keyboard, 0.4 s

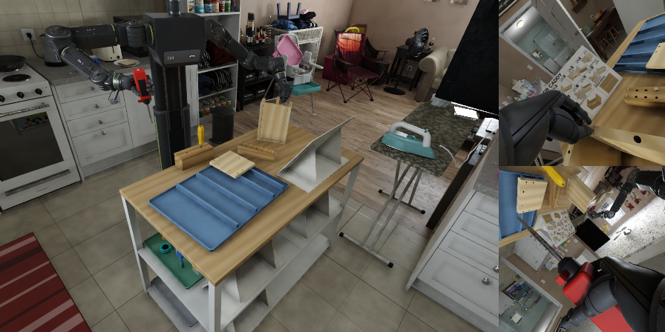R -349 410 1036, 69 1 -73, 73 0 69, 30, tips 12 -1 106, 22 45 100, 4 38 100, -12 39 99, -24 48 90. L 226 586 1490, 5 100 -5, -53 7 85, 0, tips 13 -33 104, 20 -46 106, 5 -42 105, -8 -34 51, -18 -34 46. Base. Camera 1646, 4 57 82, 100 -7 0

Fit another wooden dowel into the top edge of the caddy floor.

R> x15 L> f5
